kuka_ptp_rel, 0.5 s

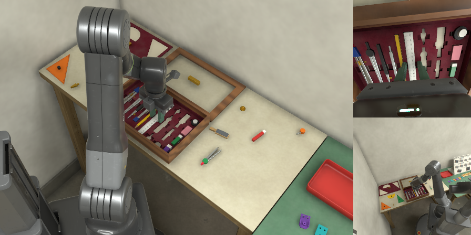R joints -68 34 106 0 40 33, 267 338 24, 0 0 -100, 57 -82 0, 29. Torso joints 370. Base. Camera 109 -518 1148, 16 59 -79, 97 -25 0

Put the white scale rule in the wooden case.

PTP_REL {A1 0.28, A2 -1.32, A3 -0.44, A4 0.00, A5 1.75, A6 -0.28}
GRIP(21.7)
